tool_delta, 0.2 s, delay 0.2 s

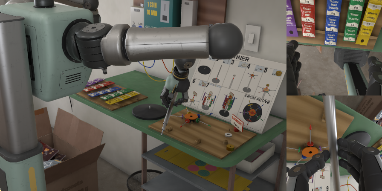R 121 554 1322, -12 90 43, -95 -23 22, 13, tips 0 -16 144, 23 14 146, 0 14 146, -23 14 146. L -233 517 1661, 0 100 0, 72 0 -70, 126, tips 0 76 145, 23 -74 147, 0 -74 147, -23 -74 147. Base. Camera 682, 0 37 93, 100 0 0

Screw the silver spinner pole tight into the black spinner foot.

R475522501483483556487t500507498i500495498m500495499r500495499 L499500501500500500500 B500500500
